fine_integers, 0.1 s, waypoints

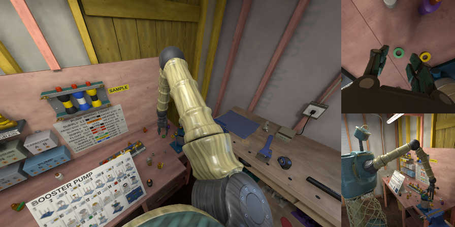R 659 -601 62, -1 0 -100, -85 -53 1, 56. Base. Head -49 35. Camera 109 -68 821, 53 -62 -58, -76 -65 0
65937,-60058,6248,27412,-15167,-179,5578,0,0,0,-8595,6185

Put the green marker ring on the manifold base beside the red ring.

65915,-60163,6123,27410,-15192,-83,5576,-7,0,-2,-8457,6190
